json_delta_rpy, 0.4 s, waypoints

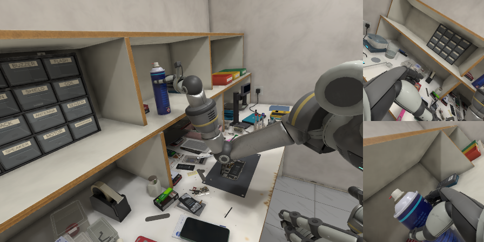R 699 -527 1214, 87 -50 -1, -49 -87 3, 58, tips 13 4 104, 18 75 105, 3 75 105, -11 75 102, -24 73 92. L 541 112 1117, -1 -95 -32, -99 -3 13, 81, tips 13 10 103, 18 -89 104, 3 -89 105, -11 -90 102, -24 -88 86. Camera 721 241 1316, -11 -92 -37, -98 17 -12

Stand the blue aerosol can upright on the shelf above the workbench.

{"right": {"position": {"x": 1.8, "y": 0.0, "z": -2.2}, "rotation": {"roll": 0.2, "pitch": 0.1, "yaw": 0.0}, "grip": 0.57, "thumb": {"thumb_x": 0.2, "thumb_y": -1.0, "thumb_z": 0.0}, "index": {"index_x": -0.7, "index_y": 0.2, "index_z": 0.0}, "middle": {"middle_x": 0.1, "middle_y": 1.2, "middle_z": 0.0}, "ring": {"ring_x": 0.1, "ring_y": 1.1, "ring_z": 0.0}, "little": {"little_x": 0.0, "little_y": 1.2, "little_z": -0.2}}, "left": {"position": {"x": 0.3, "y": 0.0, "z": -0.3}}}
